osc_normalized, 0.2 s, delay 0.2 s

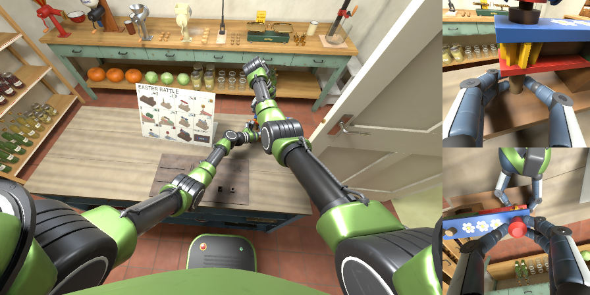R 740 -166 185, 0 0 -100, 23 97 0, 20, tips 0 -19 145, 12 18 146, -12 18 146. L 736 -161 77, 85 -40 -34, -43 -90 0, 19, tips 0 19 145, 12 -18 146, -12 -17 145. Base. Camera 106 3 820, 54 3 -84, 6 -100 0

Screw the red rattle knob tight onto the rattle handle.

[0.004, -0.001, -0.004, 0.003, -0.013, 0.563, 0.60, 0.000, -0.017, 0.002, 0.000, 0.027, 0.001, 0.000, 0.027, 0.001, 0.000, 0.000, 0.000, 0.000, 0.000, 0.000, 0.93, 0.000, 0.000, 0.000, 0.000, 0.000, 0.000, 0.000, 0.000, 0.000, 0.000, 0.000, 0.000]
